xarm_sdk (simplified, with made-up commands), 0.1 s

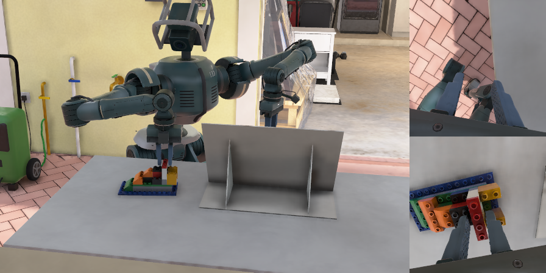R 367 -308 103, 0 0 -100, 59 81 -1, 24. L 388 139 129, -1 0 -100, 41 -91 0, 40. Base. Camera 1723 -1111 737, -77 55 -33, 58 82 1
right.set_servo_cartesian([367.2, -308.2, 102.8, -179.7, -0.1, 143.9])
right.set_gripper_position(184)
left.set_servo_cartesian([388.2, 138.5, 128.8, 179.9, 0.5, 23.9])
left.set_gripper_position(306)
base.move(0.0, 0.0, 0.0)

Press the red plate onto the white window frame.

right.set_servo_cartesian([367.0, -308.4, 102.7, -179.7, 0.0, 143.9])
right.set_gripper_position(0)
